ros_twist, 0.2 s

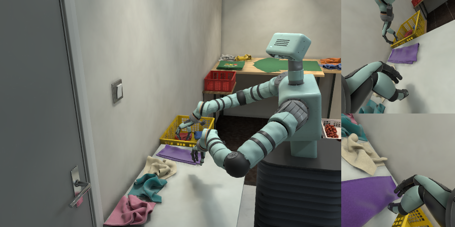R 595 -103 203, 8 2 -100, 96 26 8, 26, tips 12 20 104, 18 59 105, 3 59 105. L 455 134 202, 2 -3 -100, -74 67 -4, 26, tips 13 -20 104, 18 -59 105, 3 -59 105. Base. Camera 147 1504 997, 29 -89 -36, -95 -29 -3

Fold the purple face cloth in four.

right_twist: {linear: {x: -0.144, y: 0.000, z: -0.006}, angular: {x: -0.01, y: 0.06, z: 0.31}}
right_gripper: {position: 0.026}
right_thumb: {thumb_x: 0.000, thumb_y: 0.000, thumb_z: 0.000}
right_index: {index_x: 0.000, index_y: 0.000, index_z: 0.000}
right_middle: {middle_x: 0.000, middle_y: 0.000, middle_z: 0.000}
left_twist: {linear: {x: 0.027, y: -0.100, z: -0.022}, angular: {x: 0.01, y: 0.03, z: 0.28}}
left_gripper: {position: 0.026}
left_thumb: {thumb_x: 0.000, thumb_y: 0.000, thumb_z: 0.000}
left_index: {index_x: 0.000, index_y: 0.000, index_z: 0.000}
left_middle: {middle_x: 0.000, middle_y: 0.000, middle_z: 0.000}
cmd_vel: {linear: {x: 0.000, y: 0.000}, angular: {z: 0.00}}
